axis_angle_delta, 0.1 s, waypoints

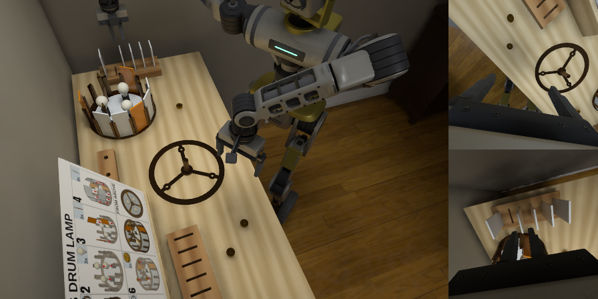R 177 -681 197, 1 1 -100, -79 61 0, 22. L 441 50 247, 0 0 -100, 0 -100 0, 110. Base. Camera 874 255 969, -50 -29 -81, -55 84 4

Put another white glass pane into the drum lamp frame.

right position: 5.1 -4.3 -1.9; rotation: -0.41 0.62 0.67 0.7
left position: 0.0 0.0 0.0; rotation: 0.26 0.96 0.13 0.1
base: 0.0 0.0 0.0
